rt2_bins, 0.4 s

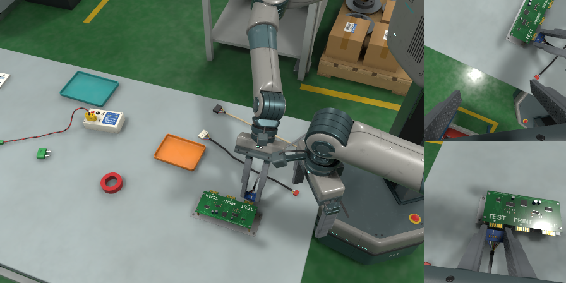R 679 253 45, 31 46 -83, 83 -55 0, 31. L 595 411 223, 0 0 -100, 0 -100 0, 128. Camera 873 809 1056, -10 -60 -79, -97 23 -5

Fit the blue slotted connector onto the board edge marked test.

0 130 132 128 128 128 128 255 128 128 128 128 128 128 0
